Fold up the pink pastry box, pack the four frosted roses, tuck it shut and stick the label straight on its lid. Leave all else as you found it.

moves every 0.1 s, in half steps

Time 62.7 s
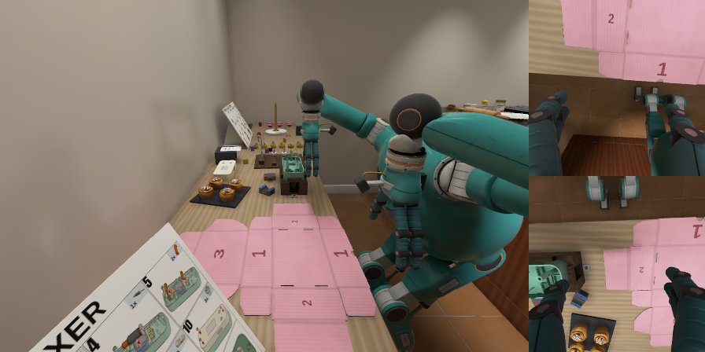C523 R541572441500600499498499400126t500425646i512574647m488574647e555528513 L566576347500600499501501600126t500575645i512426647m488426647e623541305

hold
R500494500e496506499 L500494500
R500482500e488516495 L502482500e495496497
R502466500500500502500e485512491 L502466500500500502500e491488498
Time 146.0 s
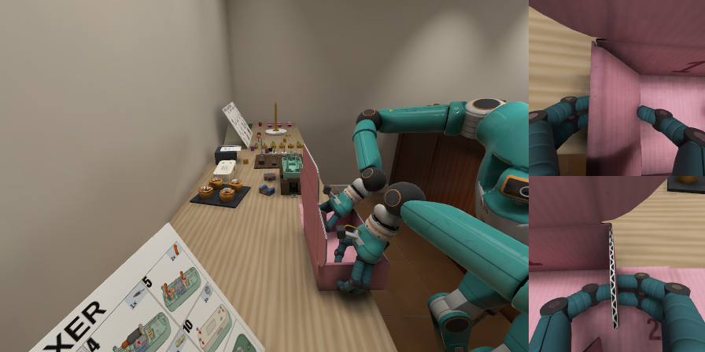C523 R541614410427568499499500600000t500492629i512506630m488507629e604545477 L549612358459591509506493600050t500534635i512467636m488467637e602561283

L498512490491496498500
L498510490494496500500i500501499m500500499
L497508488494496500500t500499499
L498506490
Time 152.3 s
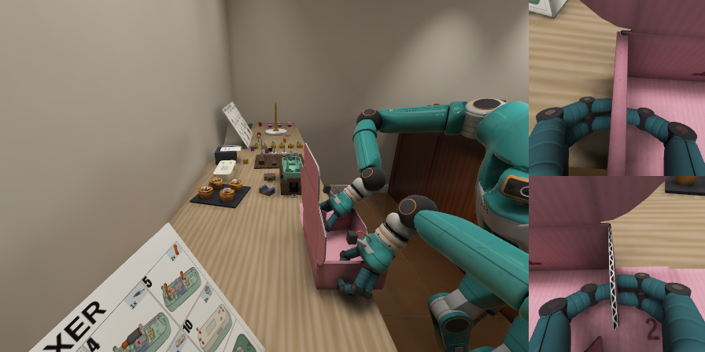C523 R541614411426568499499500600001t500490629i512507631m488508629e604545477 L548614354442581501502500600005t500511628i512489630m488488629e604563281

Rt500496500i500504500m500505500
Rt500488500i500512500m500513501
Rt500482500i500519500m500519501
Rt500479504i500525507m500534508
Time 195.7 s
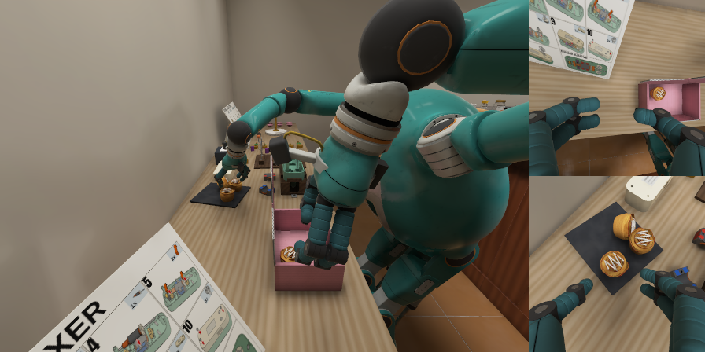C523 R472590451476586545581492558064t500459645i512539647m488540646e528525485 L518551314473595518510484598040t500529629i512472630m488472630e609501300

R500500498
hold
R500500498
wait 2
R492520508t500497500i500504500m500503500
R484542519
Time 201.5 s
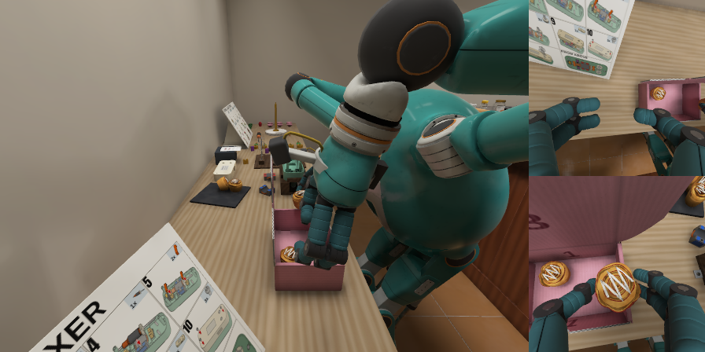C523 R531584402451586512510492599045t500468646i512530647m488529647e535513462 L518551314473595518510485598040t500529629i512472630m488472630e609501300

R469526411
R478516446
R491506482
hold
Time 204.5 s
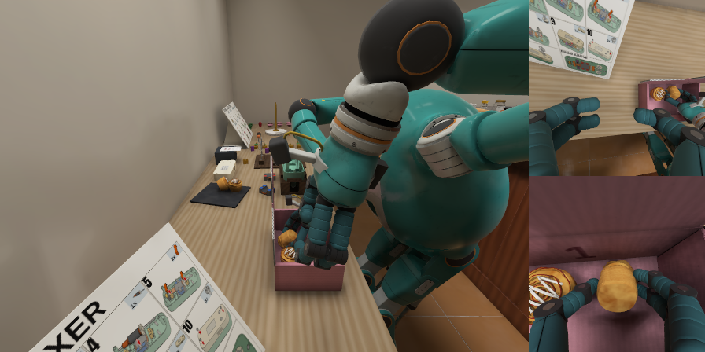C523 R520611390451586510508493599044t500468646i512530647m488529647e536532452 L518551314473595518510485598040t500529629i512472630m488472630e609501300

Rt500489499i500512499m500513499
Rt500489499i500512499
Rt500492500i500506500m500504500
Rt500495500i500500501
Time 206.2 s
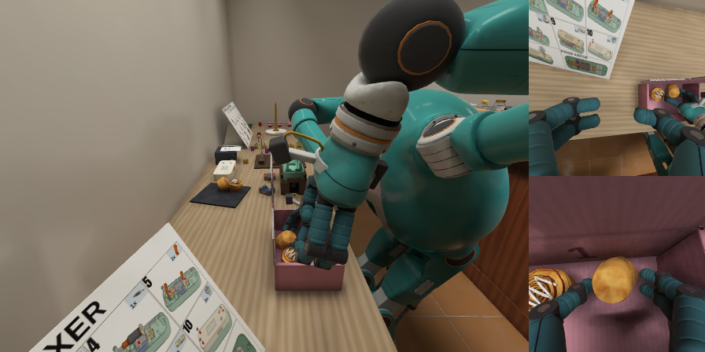C523 R520610390451586510509493599062t500460646i512539647m488539647e536531452 L518551314473595518510485598040t500529629i512472630m488472630e609501300

hold
R498500499
R495498497
R495498497
hold
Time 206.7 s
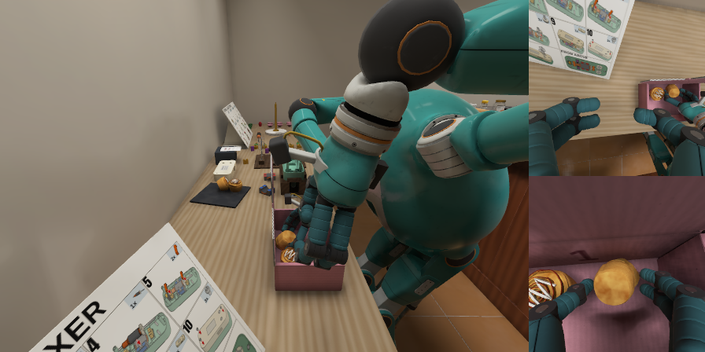C523 R519610390451586510508493599062t500460645i512539647m488539647e536531452 L518551314473595518510485598040t500529629i512472630m488472630e609501300

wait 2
Rt500507500i500494500m500494500
hold
Rt500507500i500494500m500494500
Rt500506500i500494500m500494500
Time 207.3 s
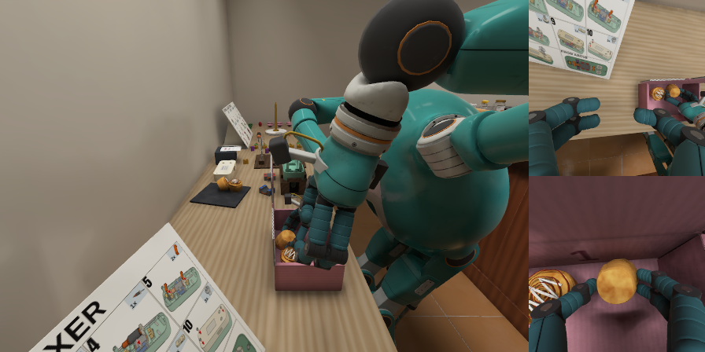C523 R519610390451586510508493599050t500467645i512533647m488534647e536531452 L518551314473595518510484598040t500529629i512472630m488472630e609501300

Ri500494500m500495500
Rm500495500
hold
hold
hold
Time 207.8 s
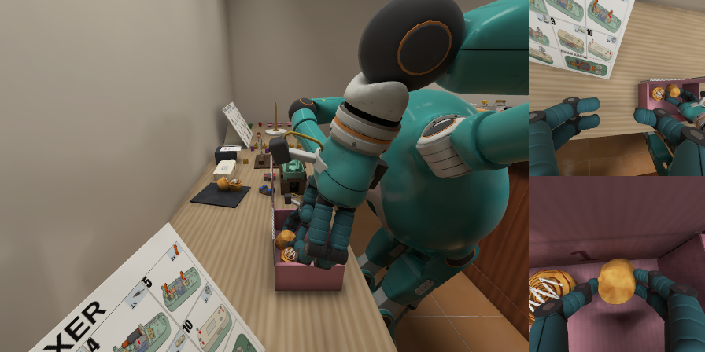C523 R519610390451586510509493599044t500469645i512530647m488529647e536531452 L518551314473595518510485598040t500529629i512472630m488472630e609501300

R502490500
R504482499
R504478501
R506478500e502478500
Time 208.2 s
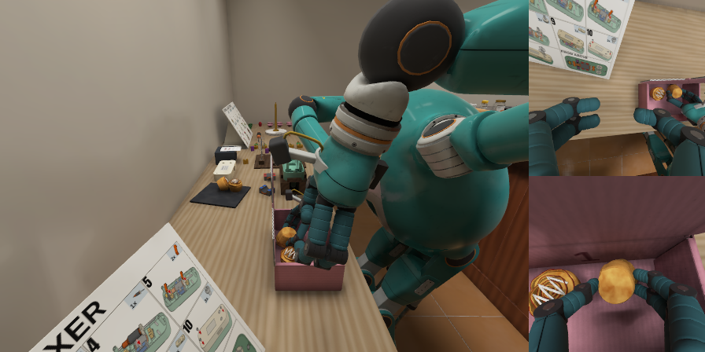C523 R520607390451586510509493599043t500469645i512530647m488529647e536529452 L518551314473595518510484598040t500529629i512472630m488472630e609501300

R506476499
R506480499
R504488499
hold
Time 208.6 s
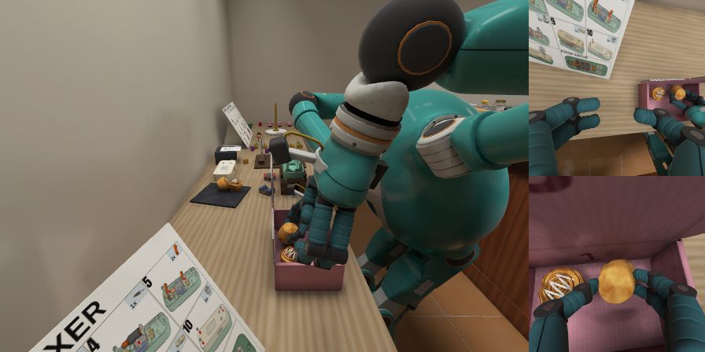C523 R521603390451586510508493599043t500469645i512529647m488529647e537526452 L518551314473595518510484598040t500529629i512472630m488472630e609501300

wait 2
Lt500505506i500494506m500495506
Lt500517514i500480514m500480514
Lt500531516i500465516m500465516
Lt500536511i500462510m500462510
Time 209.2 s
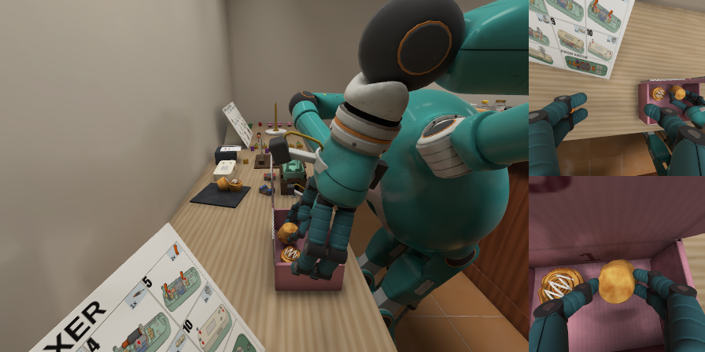C523 R521603390451586510509493599043t500469645i512529647m488529647e537526452 L518551314473595518510485598090t500552645i512445646m488445646e609501300

Lt500526504
Lt500517499i500488499m500487499
Lm500496499
hold
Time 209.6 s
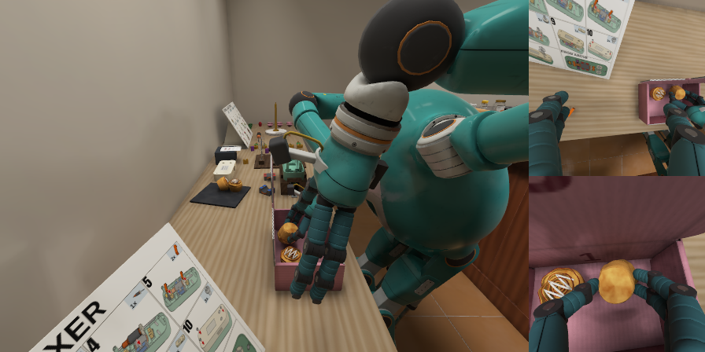C523 R521603390451586510509493599043t500469645i512529647m488529647e537526452 L518551314473595518510485598126t500574646i512427647m488426647e609501300

R502494500 Lt500496499i500504500m500504500
R508476498 Lt500488500i500512500m500512500
R516454496 Li500512500m500512500
R517444496 L500500502502500500500t500490500i500511500m500511500
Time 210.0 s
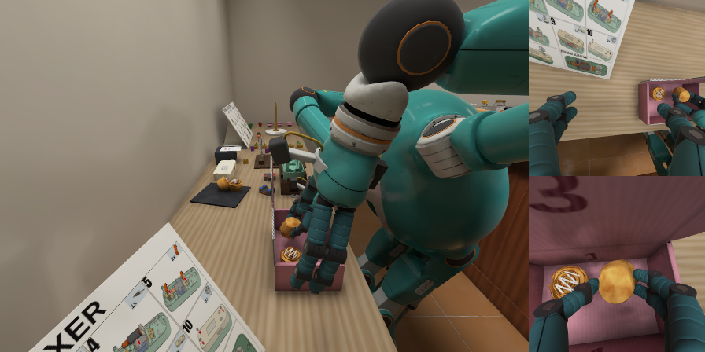C523 R523597389451586510508493599043t500469645i512529647m488529647e537523452 L518551314473595518510484598108t500564646i512438647m488438647e609501300

R517446496496498501500 L503502503503498497500t500493500i500511500m500511500
R519450493488494501500 L504504507508494492500t500494500i500511500m500511500
R518454491482490501500 L508504515513490486500t500495500i500511500m500511500
R516460490474486503500 L512506522520486480500t500494500i500510500m500510500
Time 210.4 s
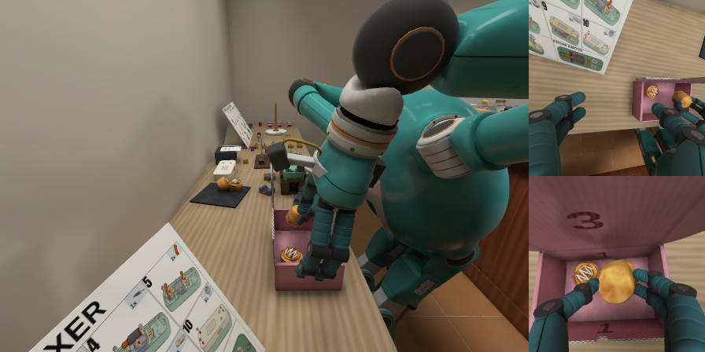C523 R527586387450586498503504600043t500469645i512529647m488529647e537516456 L520552317479595524503476597088t500556646i512451647m488451647e607502300

R516464490466482503500 L515508525527482475500t500493500i500504500m500504500
R515468488459478502500 L515510527530480472500t500492500i500504500m500504500
R514470488457476503500 L518512530531478469500t500497500i500500499m500500499
R513474486457476503500 L519512532531478469500i500504500m500504500
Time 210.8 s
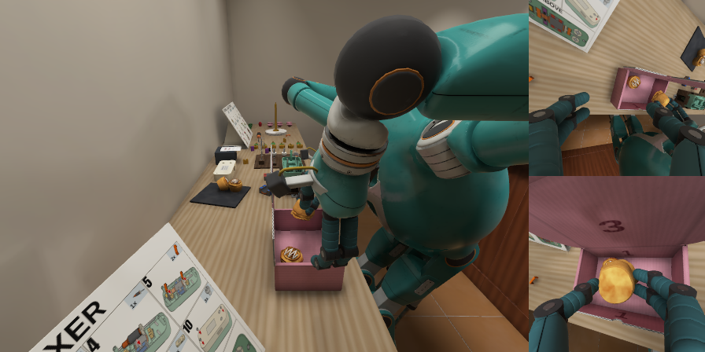C523 R531579384451580465486533593043t500469645i512529647m488529647e532515470 L524554324494590542480457588077t500549646i512455647m488455647e603504298

R513476486455478503500 L519512532531478469500t500500499i500501500m500501500
R512480489455478503500 L519514532529480470500t500496499m500501500
R510484489455476503500 L517514533530480472500i500502500m500503500
R508488490455476503500e489566571 L517514535528480474500t500497500i500499500m500499500
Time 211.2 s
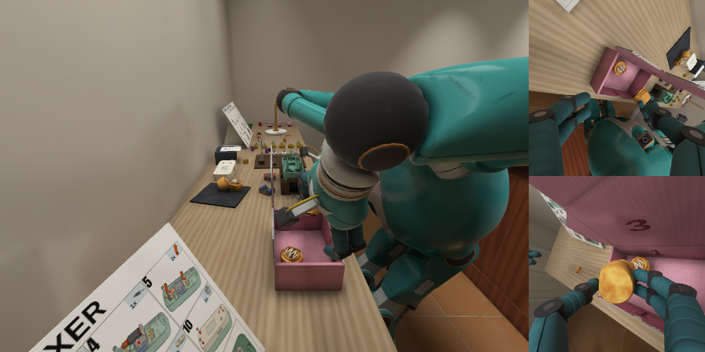C523 R533575380458561433470561574043t500469645i512529647m488529647e528525485 L528557331504579562457446572072t500546645i512457647m488457647e601506298

R506492490456476505500e495578569 L517516535527480475500t500498500i500502500m500502500
R506494490456476505500e501602570 L515516535527482475500i500499500m500499500
R506496490455476503500e515638566 L516516537527482475500
R504496491459478502500e533670558 L515514533525484477500
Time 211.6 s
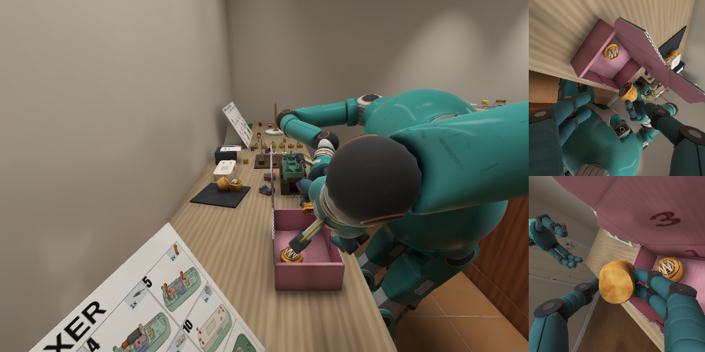C523 R535573378471535411458579545043t500469645i512529647m488529647e528547500 L532560340508564577437444553071t500545645i512457647m488457647e601506298

R500496492464482503500e552670542 L514512530522486480500
R500498492464482505500e561646528 L514512530520486480500
R502498491460480504500e561616520 L517514533523484478500
R502500491455478503500e554592511 L517518535525482475500
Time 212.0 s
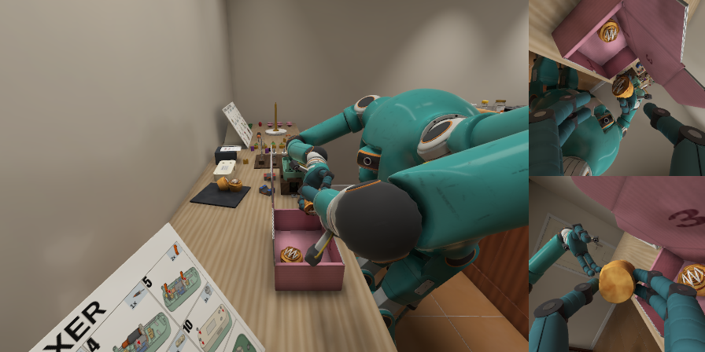C523 R535572376481514403452585522043t500469645i512529647m488529647e539576507 L535562347507549587423447536072t500545645i512456647m488457647e601506298

R502498500500498500500 L497500497499502502500
L491492480487510514500
R498498500
hold
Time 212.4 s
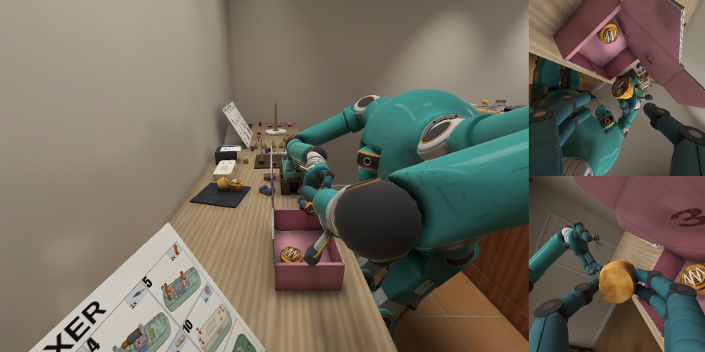C523 R535572376482514403452585521043t500469645i512529647m488529647e539575507 L535562346508552585426446539072t500545645i512456647m488457647e601506298

hold
R500486498504498499500e491482496 L501496504515498494500
R501472496510494498500e480460493 L502494510529496491500
R501464496512492499500e475448492 L502494510534496489500
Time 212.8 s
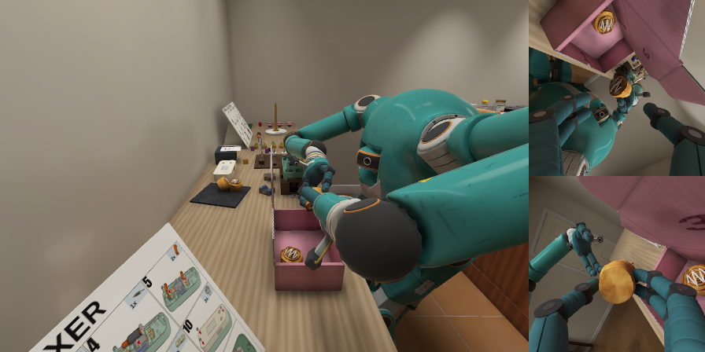C523 R535568376485519403452585524043t500469645i512529647m488529647e537571506 L535561347508539592422445530072t500545645i512456647m488457647e600507297

R499464496512492499500e476446494 L503494512534496489500
R499464496510492498500e476436494 L503494512534496489500
R501464496510492498500 L503494512534496489500
R501466496512492499500 L503492512534496489500
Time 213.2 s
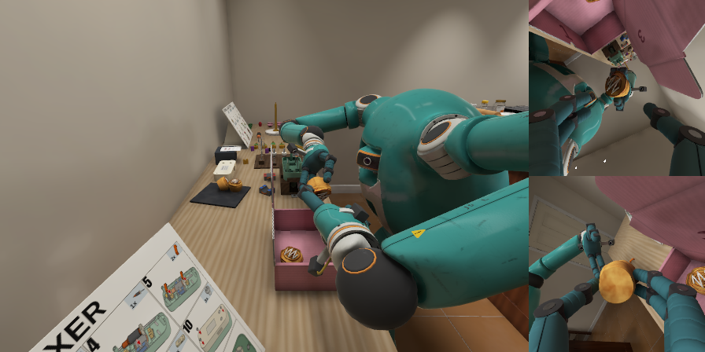C523 R535561375490525404452583527043t500469645i512529647m488529647e531558505 L536559350507517598418446516072t500545645i512456647m488457647e597511296

R500466498512492499500 L503494514534496489500
R500466498512492497500 L503494514534496489500
R499468496510494498500 L503494512532496490500
R501478496506496499500 L501496506519498493500
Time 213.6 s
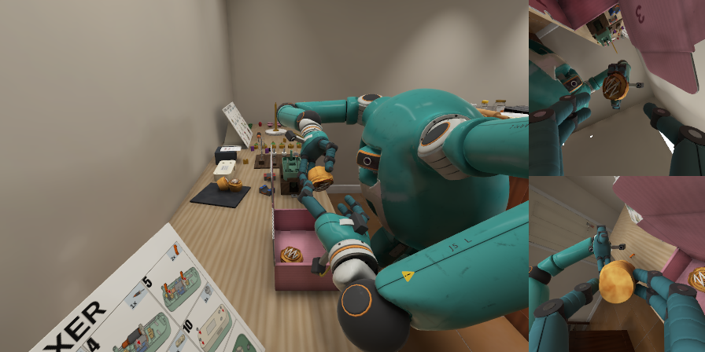C523 R535553374496534406451581531043t500469645i512529647m488529647e528540504 L536556353504489599413451498072t500545645i512456647m488457647e593515295

hold
hold
hold
L504508509512492497500
